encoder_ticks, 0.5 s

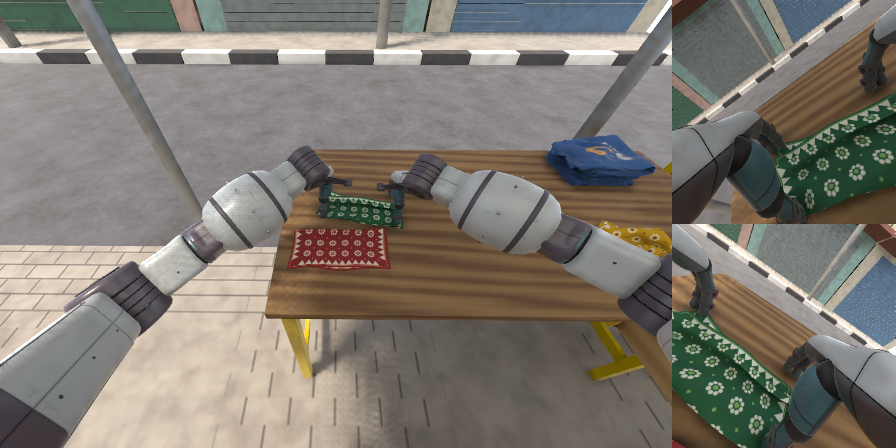R joints 79 43 -67 97 30 -66 59, 819 -192 824, 6 0 -100, 100 -6 6, 103, tips 20 -4 153, 30 120 155, 6 118 154. L joints 73 24 -54 89 23 -72 45, 846 37 823, 5 0 -100, -99 9 -5, 94, tips 22 -1 154, 30 -113 155, 5 -117 155. Torso joints 460. Base. Head 0 48. Camera 205 0 1416, 67 0 -74, 0 -100 0
2946,2541,1287,3154,2395,1293,2722,103,20,-4,153,30,120,155,6,118,154,2875,2319,1429,3060,2306,1224,2560,94,22,-1,154,30,-113,155,5,-117,155,460,0,0,2048,2048,2595

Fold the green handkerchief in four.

2922,2552,1293,3191,2325,1290,2779,78,21,10,153,30,106,155,6,104,154,2856,2330,1428,3093,2253,1237,2593,82,22,-5,153,30,-108,155,6,-110,155,460,0,0,2048,2047,2596
